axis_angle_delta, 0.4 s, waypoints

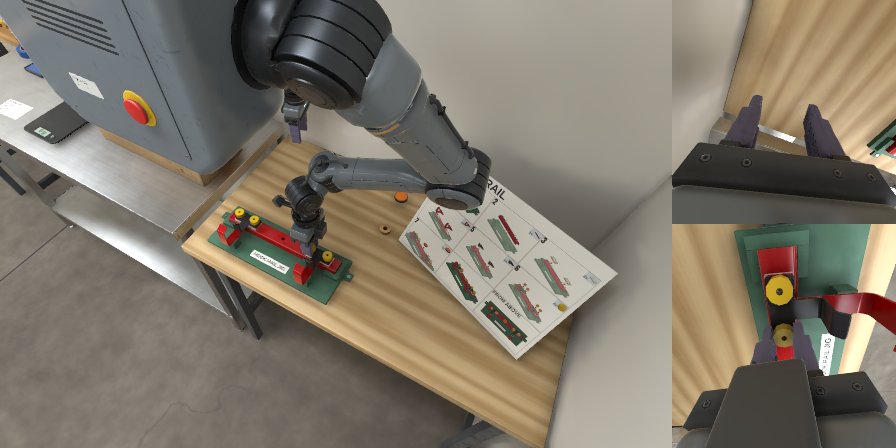R 135 -111 67, 0 0 -100, -100 -10 0, 23. L 448 119 125, 0 0 -100, -97 -26 0, 52. Base. Camera -300 -445 917, 51 30 -81, 50 -87 -1

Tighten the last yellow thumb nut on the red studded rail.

right position: 0.0 0.1 0.0; rotation: 0.00 0.00 -1.00 38.9; gripper: 0.0
left position: 0.0 0.0 0.0
